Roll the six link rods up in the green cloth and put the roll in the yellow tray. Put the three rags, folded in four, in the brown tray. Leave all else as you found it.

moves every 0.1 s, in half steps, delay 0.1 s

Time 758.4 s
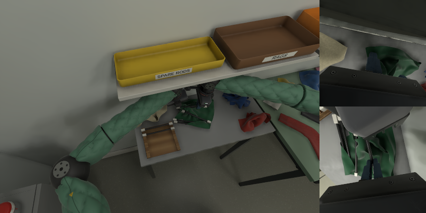C558 R550677358494600499496501600007e673627318 L525686365521596517595476521000e425633266

R503498500
R506498500
R511498499
R514496499
R520496499
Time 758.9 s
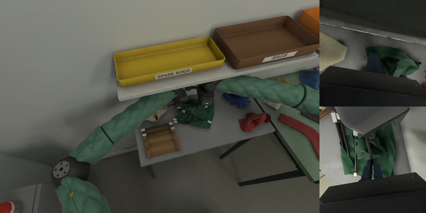C558 R551677358494600499496501600007e674627317 L525686365521596517595476521000e425633266

R524496500
R527498499
R528498498
R528496498
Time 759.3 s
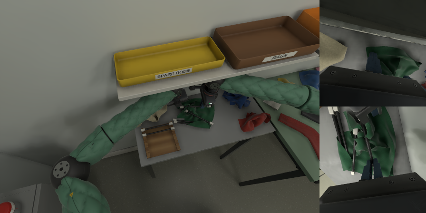C558 R557677358494600499496501600007e679628316 L525686365521596517595476521000e425633266

R531496501
R528496501
R527498499
R525498498
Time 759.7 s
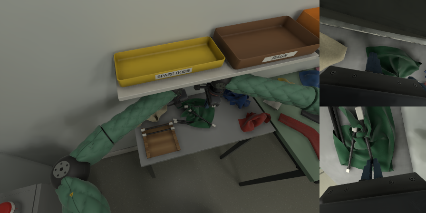C558 R562677358494600499496501600007e683628314 L525686366521596517595476521000e425633266

R523498498
R518496500
R514496499
R508496499
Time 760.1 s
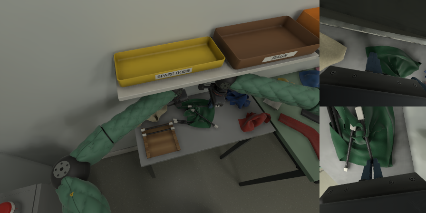C558 R567677358494600499496501600007e688629312 L525686366521596517595476521000e425633266

hold
hold
hold
hold
